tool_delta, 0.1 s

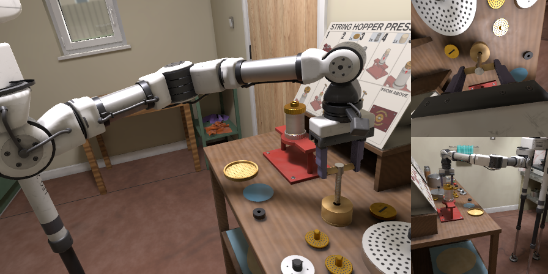R 237 336 508, 1 100 1, -99 1 -14, 63. Base. Camera 467, -6 40 92, 99 15 0

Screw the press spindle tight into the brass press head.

R487497467500500474490 B500500500
